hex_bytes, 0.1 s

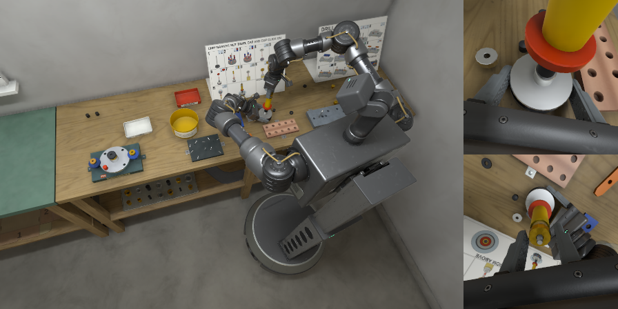R 241 1044 926, -1 100 0, -51 0 -86, 37. L 240 1224 926, 81 57 9, 11 0 -99, 79. Base. Camera 1244, 4 88 48, 100 -4 0

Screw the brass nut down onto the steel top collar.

8008008007FE80457AA7D8008008008008008005F9800800800
